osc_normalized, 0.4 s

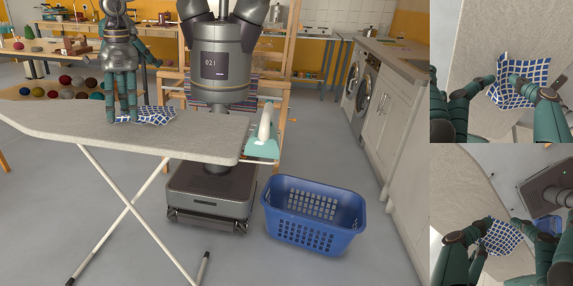R 502 -330 1026, 0 1 -100, -87 50 0, 46, tips 0 -38 232, 37 165 206, 0 36 235, -37 159 211. L 702 -215 950, -2 1 -100, -91 -42 1, 35, tips 0 35 231, 37 -162 208, 0 -29 232, -37 -161 209. Camera 1642 345 1340, -87 -19 -46, -23 97 3

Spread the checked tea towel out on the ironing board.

[0.000, -0.001, 0.000, 0.000, 0.000, 0.000, 0.55, 0.000, 0.000, 0.000, 0.000, 0.000, 0.000, 0.000, 0.000, 0.000, 0.000, 0.000, 0.000, 0.004, -0.052, -0.175, 0.005, -0.010, 0.001, 0.60, 0.000, 0.021, 0.006, 0.000, -0.015, -0.007, 0.000, -0.031, 0.015, 0.000, -0.020, -0.013]
